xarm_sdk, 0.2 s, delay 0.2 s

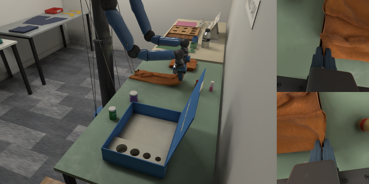R 577 -72 77, 12 21 -97, 99 2 13, 6. L 575 73 78, 12 -21 -97, -99 -1 -12, 6. Base. Camera 776 -1492 881, -30 78 -55, 93 36 -1
right.set_servo_cartesian([577.0, -72.4, 77.2, 172.6, -11.7, 92.6])
right.set_gripper_position(58)
left.set_servo_cartesian([575.1, 73.4, 77.6, -172.9, -12.0, -90.7])
left.set_gripper_position(56)
base.move(0.0, 0.0, 0.0)

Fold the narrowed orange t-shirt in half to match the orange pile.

right.set_servo_cartesian([564.4, -72.6, 116.5, 167.1, -11.5, 93.6])
right.set_gripper_position(69)
left.set_servo_cartesian([562.4, 73.8, 116.9, -167.0, -12.2, -91.9])
left.set_gripper_position(66)
base.move(0.0, -0.1, 0.0)
